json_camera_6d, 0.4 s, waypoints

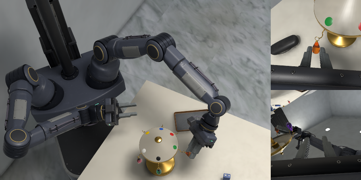R -6 81 1524, 98 -12 -15, -5 -92 40, 30. L 213 243 1391, -40 83 39, -32 -52 79, 18. Camera 1424, -10 -58 -81
{"right": {"position": [-0.006, 0.081, 1.524], "rotation": [0.187, 0.381, 0.906, -0.048, -0.917, 0.395], "gripper": 0.030}, "left": {"position": [0.213, 0.243, 1.391], "rotation": [-0.858, -0.190, -0.477, -0.324, -0.521, 0.790], "gripper": 0.018}}

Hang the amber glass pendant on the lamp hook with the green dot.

{"right": {"position": [-0.006, 0.081, 1.524], "rotation": [0.185, 0.380, 0.906, -0.050, -0.917, 0.395], "gripper": 0.030}, "left": {"position": [0.206, 0.248, 1.403], "rotation": [-0.811, -0.217, -0.543, -0.353, -0.559, 0.751], "gripper": 0.011}}
